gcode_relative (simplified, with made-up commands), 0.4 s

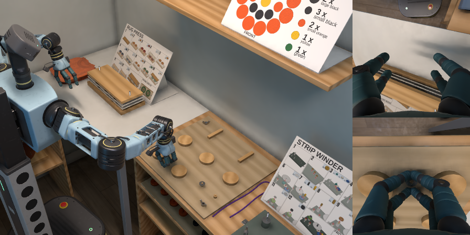R 365 -472 25, 9 -2 -100, 17 99 -1, 0, tips 19 -6 130, 19 5 130, -19 5 130, -19 -6 130. L 339 163 161, 3 -31 -95, 1 95 -31, 77, tips 19 47 131, 19 -47 131, -19 -47 131, -19 48 131. Base. Camera -531 -1308 1257, 59 51 -63, 67 -75 1

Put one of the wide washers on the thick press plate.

T1 G91 G1 X20.8 Y-2.9 Z-0.2 A0.0 B0.0 C0.0 S0.6
T1 M100 (index) 0.0 -0.5 -0.9
T1 M100 (middle) 0.0 -1.3 -0.6
T1 M100 (ring) 0.0 1.2 -0.2
T2 G91 G1 X0.0 Y0.0 Z0.0 A0.0 B0.0 C0.0 S77.6
